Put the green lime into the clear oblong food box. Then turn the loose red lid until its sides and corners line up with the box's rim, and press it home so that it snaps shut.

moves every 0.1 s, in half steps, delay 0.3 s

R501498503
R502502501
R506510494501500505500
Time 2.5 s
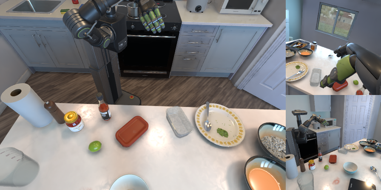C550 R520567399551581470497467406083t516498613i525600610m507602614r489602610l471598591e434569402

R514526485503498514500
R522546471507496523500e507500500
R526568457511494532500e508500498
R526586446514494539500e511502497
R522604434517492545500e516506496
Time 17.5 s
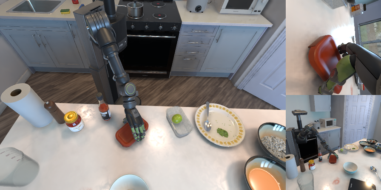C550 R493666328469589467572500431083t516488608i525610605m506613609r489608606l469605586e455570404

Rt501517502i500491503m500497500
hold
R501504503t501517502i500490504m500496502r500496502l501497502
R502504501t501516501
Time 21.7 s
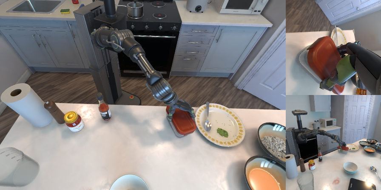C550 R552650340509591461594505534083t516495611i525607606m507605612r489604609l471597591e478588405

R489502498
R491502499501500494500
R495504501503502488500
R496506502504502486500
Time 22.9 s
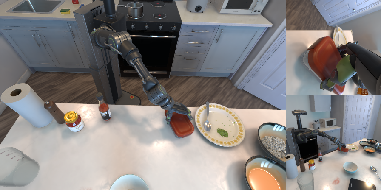C550 R551656340516591462594498534083t514495611i525607606m506605612r489604609l471597591e476590403

hold
R498526499
R500518500
R500506500
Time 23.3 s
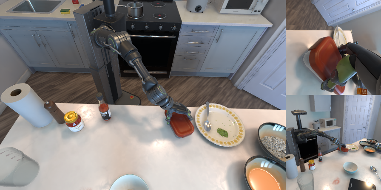C550 R550657340516591462594497534083t513495611i523607606m506605612r487604609l471597591e476590402

R500494500
R500488500
R501484503t500515500
R500484504
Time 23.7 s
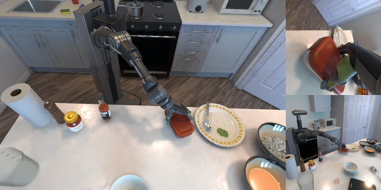C550 R550656340515591462594498534083t514495611i524607606m506605612r488604609l471597591e476589403

hold
Rt497514500
hold
hold
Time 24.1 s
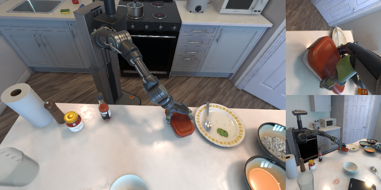C550 R551654340515592463594499534083t517496612i524607606m507605611r488604609l471597591e476588403

Rt497513500m501497501r501495502
hold
hold
Ri499488504m499494501r500498501
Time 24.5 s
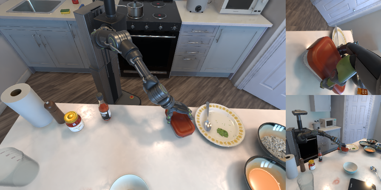C550 R551654340515592463594498534083t515497612i525607606m507606611r488605609l471597591e476588403

hold
hold
hold
hold
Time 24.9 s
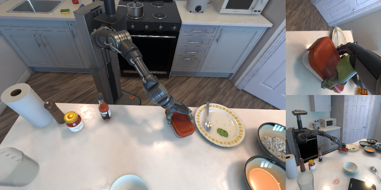C550 R550654340515592463594498534083t513498612i525607606m508607611r488602610l471597591e476588403

R498502503t501508500i499489504m499497501r501499500
R498506503t500504500i499493503m500498501
Rt500501500i500498501m500499500r501500500
Rt499500500i500500499m500500499r500502500
R499502502t500499500i500501499m500501499r500503499l500501499
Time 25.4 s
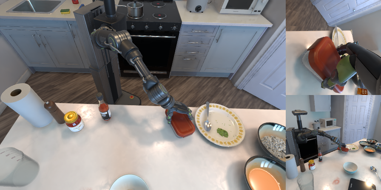C550 R550654340515592463594498534083t513498612i525607606m507607611r488602610l471597591e476588403

Rt500499500i500502499m500502499l499502498
Rt500498500i500502498m500503498r500504498l499503498
Rt500495498i500505496m500506496r500507496l499506496
Rt502492495i500505496m499506496r500510493l498509493
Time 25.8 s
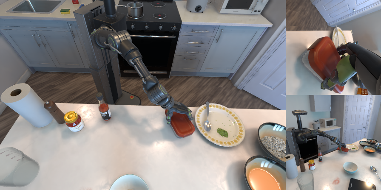C550 R550655340516592463594498534083t513495612i525609605m507608610r488602610l471597591e476589403

Rt502494496i500503498m499503498
Rt502497498i500499501m499500501r501504496l499505496
R500494504t501495499i500501499m500502499r500505496l499504496
R500480504t501495499m500503498r500505497l498507494
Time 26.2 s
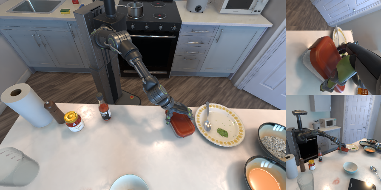C550 R550655340515592463594498534083t514491610i525613601m507614607r488608607l470601589e476589403

R498462503e500484512
R492438509e497466517
R484420518e490448524
R469416532
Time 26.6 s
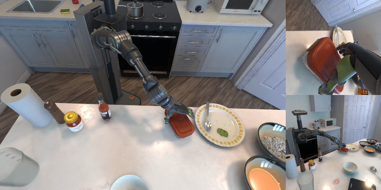C550 R550654340515592463594498534083t516484607i525614601m507616606r488615601l469606585e476588403

R458428542t500499500
R460448539
R472466527
R486484515
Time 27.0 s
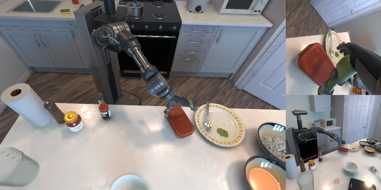C550 R548641343515592463594498534083t516484607i525615600m507617605r488617601l467610581e473578408

hold
hold
hold
hold
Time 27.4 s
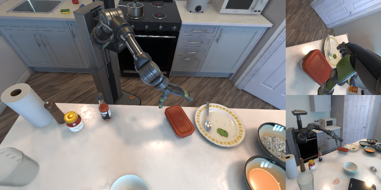C550 R541633349515591463594498534083t516483607i525615600m507617605r488617601l467610580e468568413

hold
hold
hold
hold
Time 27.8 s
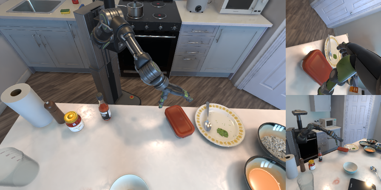C550 R541633349515592463594498534083t516483607i525615600m507617605r488617601l467610580e468568413

hold
hold
hold
hold
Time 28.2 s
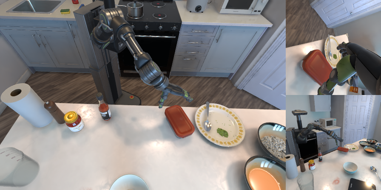C550 R541633349515592463594498534083t516483607i525615600m507617605r488617601l467610580e468568413

hold
hold
hold
hold
